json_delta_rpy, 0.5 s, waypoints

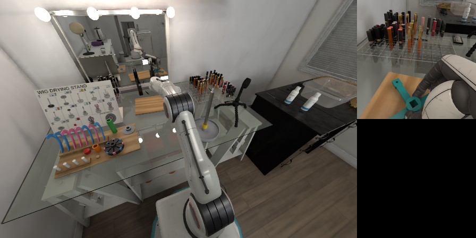R 872 -140 43, 50 -9 -86, -17 -99 1, 13, tips 21 42 176, 22 90 178, 10 62 92, -14 58 81, -31 58 74. Base. Camera 20 128 632, 68 -25 -69, -34 -94 0

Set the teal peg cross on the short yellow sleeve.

{"arm": {"position": {"x": -63.2, "y": 1.7, "z": 80.0}, "rotation": {"roll": 0.0, "pitch": -0.1, "yaw": -4.3}, "grip": 0.00, "thumb": {"thumb_x": 3.5, "thumb_y": 29.8, "thumb_z": -9.6}, "index": {"index_x": 5.4, "index_y": -28.2, "index_z": -10.3}, "middle": {"middle_x": -0.1, "middle_y": 0.4, "middle_z": -1.4}, "ring": {"ring_x": 0.0, "ring_y": 2.8, "ring_z": -1.9}, "little": {"little_x": 0.4, "little_y": 0.3, "little_z": -1.1}}, "base": {"forward": 0.5, "left": 0.2, "turn_left": -0.1}}
